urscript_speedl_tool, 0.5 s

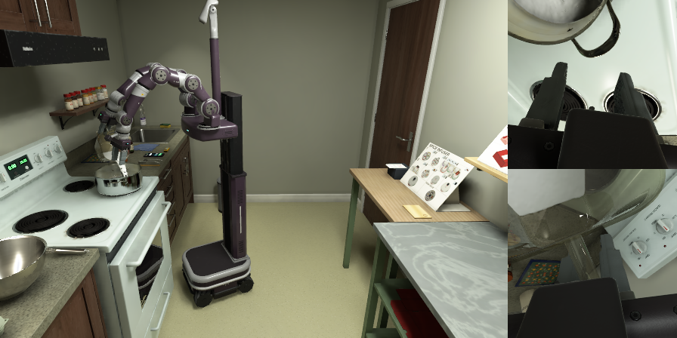R -851 435 1732, -52 86 2, -57 -33 -75, 18. L -693 527 1523, -27 96 -3, 81 21 -55, 50. Base. Camera 808, 0 35 94, 100 0 0

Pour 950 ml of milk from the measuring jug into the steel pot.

speedl(in_tool([0.001, -0.001, -0.001, 0.00, -0.01, 0.00]), a=5) # right
rq_move(254) # right
speedl(in_tool([0.000, 0.000, 0.000, 0.00, 0.00, 0.00]), a=5) # left
rq_move(118) # left
set_base([0.000, 0.000, 0.000])
